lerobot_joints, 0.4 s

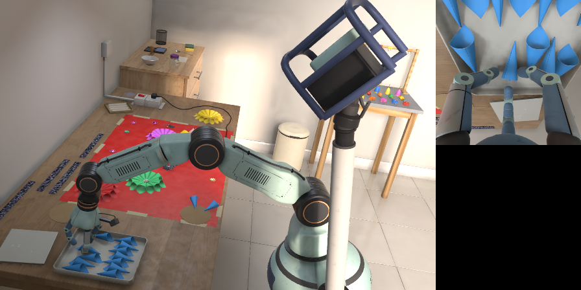R joints -10 49 58 -3 56 -49, 647 110 777, 11 1 -99, 50 86 6, 38, tips 0 -27 147, 23 13 147, -23 14 147. Torso joints 158. Base. Camera 218 1137 1722, 4 -89 -45, -99 -11 13
{"j1.pos": -9.6, "j2.pos": 49.2, "j3.pos": 57.9, "j4.pos": -3.1, "j5.pos": 55.6, "j6.pos": -48.7, "grip.pos": 27, "thumb_x.pos": 0.0, "thumb_y.pos": -27.0, "thumb_z.pos": 146.5, "index_x.pos": 23.2, "index_y.pos": 13.2, "index_z.pos": 146.7, "middle_x.pos": -23.3, "middle_y.pos": 13.7, "middle_z.pos": 146.7, "t1.pos": 157.7, "forward.pos": 0.0, "left.pos": 0.0, "turn_left.pos": 0.0}

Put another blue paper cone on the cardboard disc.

{"j1.pos": -9.8, "j2.pos": 50.1, "j3.pos": 56.5, "j4.pos": -3.2, "j5.pos": 56.1, "j6.pos": -48.6, "grip.pos": 27, "thumb_x.pos": 0.0, "thumb_y.pos": -27.0, "thumb_z.pos": 146.5, "index_x.pos": 22.6, "index_y.pos": 13.3, "index_z.pos": 146.2, "middle_x.pos": -23.2, "middle_y.pos": 14.1, "middle_z.pos": 146.8, "t1.pos": 157.7, "forward.pos": 0.0, "left.pos": 0.0, "turn_left.pos": 0.0}
